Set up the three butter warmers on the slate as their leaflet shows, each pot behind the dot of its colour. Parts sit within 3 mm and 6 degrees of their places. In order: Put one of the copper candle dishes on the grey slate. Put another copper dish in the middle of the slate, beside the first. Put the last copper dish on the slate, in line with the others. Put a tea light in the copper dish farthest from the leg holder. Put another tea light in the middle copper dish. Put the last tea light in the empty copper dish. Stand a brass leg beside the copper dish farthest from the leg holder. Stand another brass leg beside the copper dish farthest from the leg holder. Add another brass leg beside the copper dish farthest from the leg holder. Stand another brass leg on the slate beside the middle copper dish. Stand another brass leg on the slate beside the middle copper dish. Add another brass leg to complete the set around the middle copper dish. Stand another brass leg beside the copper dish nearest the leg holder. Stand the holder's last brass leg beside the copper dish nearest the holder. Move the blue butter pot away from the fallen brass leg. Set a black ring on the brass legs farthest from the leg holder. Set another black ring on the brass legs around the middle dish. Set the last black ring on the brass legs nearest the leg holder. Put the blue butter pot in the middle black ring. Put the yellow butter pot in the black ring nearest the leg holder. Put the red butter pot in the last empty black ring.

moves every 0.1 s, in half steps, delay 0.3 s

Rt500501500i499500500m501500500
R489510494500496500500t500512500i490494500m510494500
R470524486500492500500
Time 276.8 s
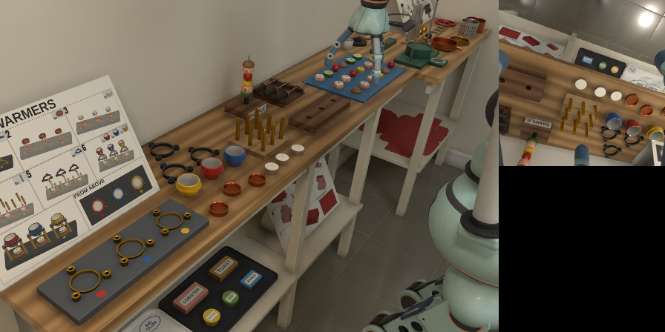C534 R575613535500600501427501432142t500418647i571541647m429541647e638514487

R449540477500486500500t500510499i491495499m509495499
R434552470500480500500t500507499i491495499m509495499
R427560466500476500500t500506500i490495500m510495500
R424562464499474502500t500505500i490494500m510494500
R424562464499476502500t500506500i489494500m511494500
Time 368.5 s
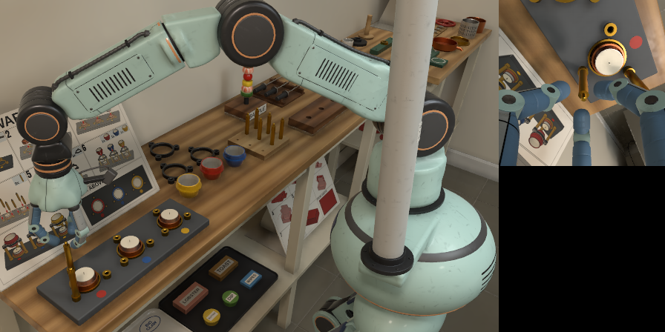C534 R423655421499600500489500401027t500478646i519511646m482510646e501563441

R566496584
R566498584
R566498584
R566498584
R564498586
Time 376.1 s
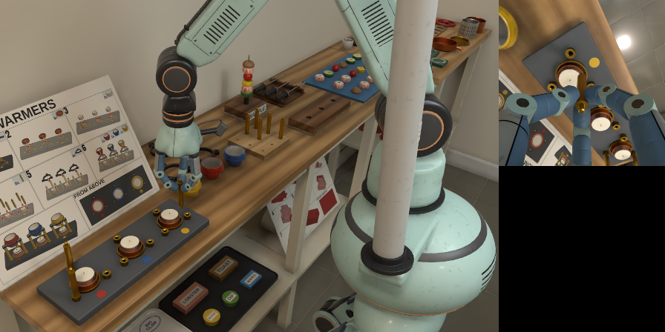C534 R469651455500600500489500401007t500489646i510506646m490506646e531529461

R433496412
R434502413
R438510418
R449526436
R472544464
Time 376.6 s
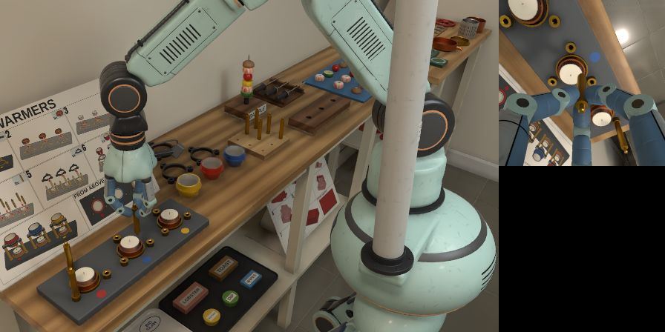C534 R450650431500600500489500401007t500489646i510506646m490506646e519538450

R489540488
R498520499
R500504500500500500500
hold
hold
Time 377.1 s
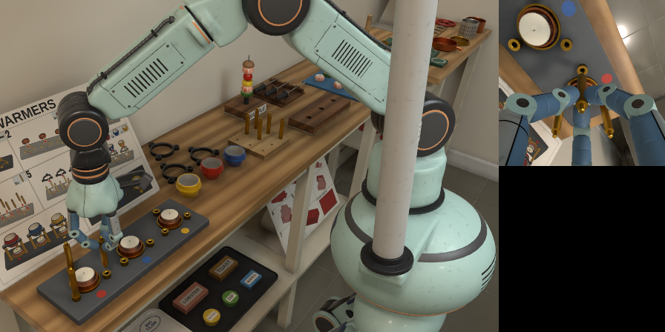C534 R439658417500600500489500401007t500489646i510506646m490506646e509550441

R500504500
R501510498
R501514498
R500516500
R502516501
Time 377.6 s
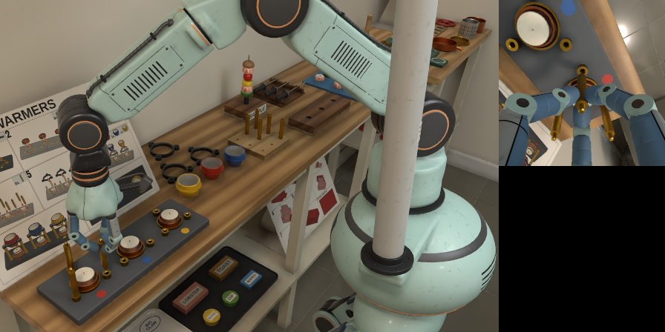C534 R439659417500600500489500401007t500489646i510506646m490506646e509551441

R502514501
R500510500
hold
hold
Rt500507496i492495495m509495494
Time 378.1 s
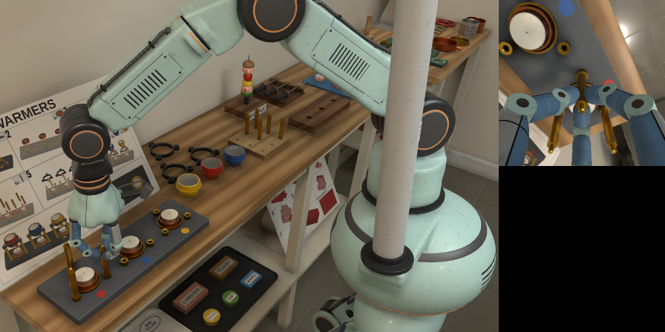C534 R439663417500600500489500401007t500489646i510506646m490506646e508553441

Rt500502499i497498499m503498499
Rt500499500i501501500m499501500
Rt500497500i503502500m497502500
Rt500495500i504502500m496502500
Rt500491500i508504500m493504500
Rt500493501i506503501
Rm496502501
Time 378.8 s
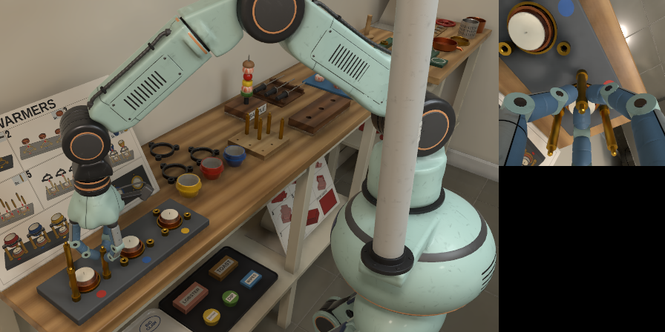C534 R439663417500600500489500401012t500486646i512507646m488507646e508553441

R500496500
R500484500i501501500
R502468501
R507452511
R514444527
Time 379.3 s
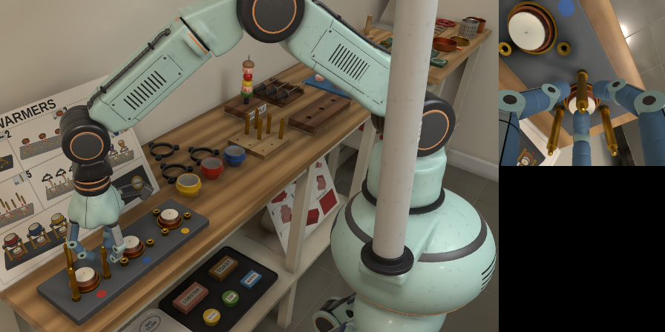C534 R439663417500600500489500401027t500478647i518510647m481510647e508553441

R529458557
R544480582
R550492594
R551496596
R551498596
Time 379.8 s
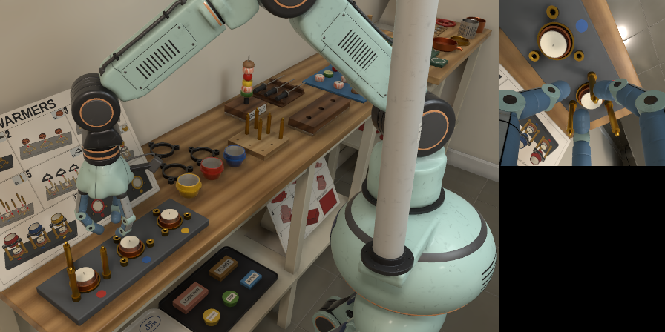C534 R444652426500600500489500401027t500478647i519511647m481510647e514544445

R551498596
R553498597
R554500595
R553500597
R551498596
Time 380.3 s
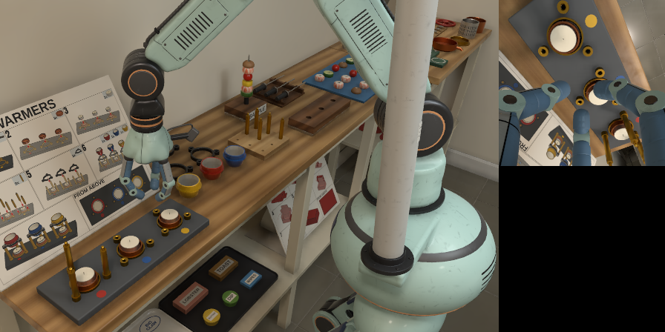C534 R459651452500600500489500401027t500478647i519511647m481510647e524534458

R551498596
R551498596500500500500
R551498596
R553498597
R551498596
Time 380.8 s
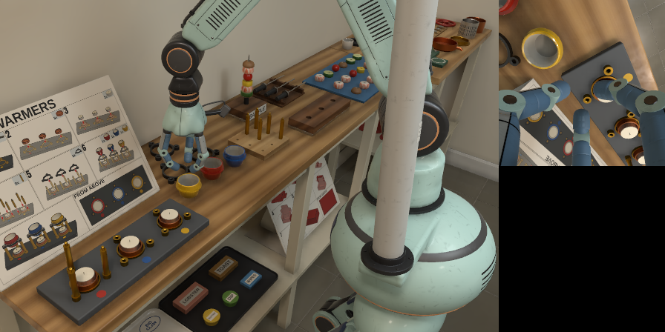C534 R474650478500600499489499401027t500478647i519511647m481510647e534528469

R551498596
R551498596
R551500596
R551500596
R551498596
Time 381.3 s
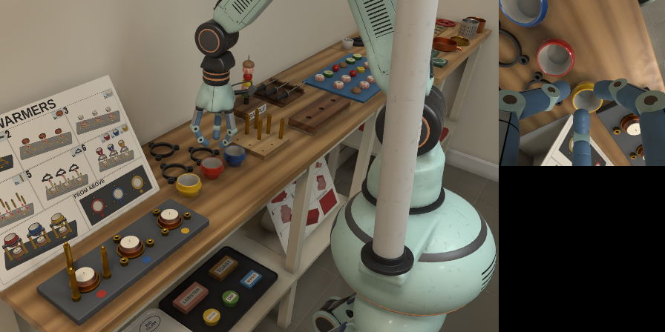C534 R489650504500600499489499401027t500478647i519511647m481510647e542525478

R551498596
R550498597
R551500599
R551502596
R549508592
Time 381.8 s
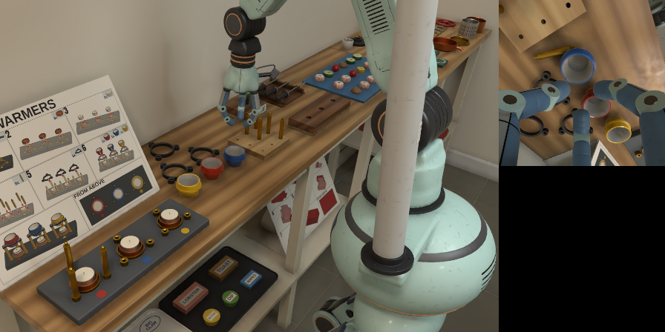C534 R503649530500600499489499401027t500478647i519511647m481510647e547526487

R544518582
R528536554
R514546527502500501500
R504532508
hold
